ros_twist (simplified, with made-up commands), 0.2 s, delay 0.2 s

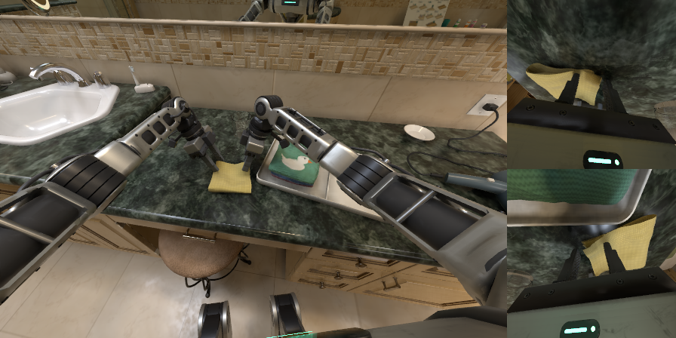R 540 -28 28, -3 31 -95, -98 19 10, 44. L 555 73 22, -20 -43 -88, 95 -30 -7, 44. Base. Head -6 48. Camera 118 -8 463, 67 -7 -74, -10 -99 0

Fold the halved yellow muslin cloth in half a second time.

right_twist: {linear: {x: -0.005, y: 0.001, z: 0.024}, angular: {x: 0.00, y: 0.00, z: 0.00}}
right_gripper: {position: 0.047}
left_twist: {linear: {x: 0.000, y: 0.000, z: 0.000}, angular: {x: 0.00, y: 0.00, z: 0.00}}
left_gripper: {position: 0.044}
cmd_vel: {linear: {x: 0.000, y: 0.000}, angular: {z: 0.00}}
head: {pan: 0.00, tilt: 0.00}
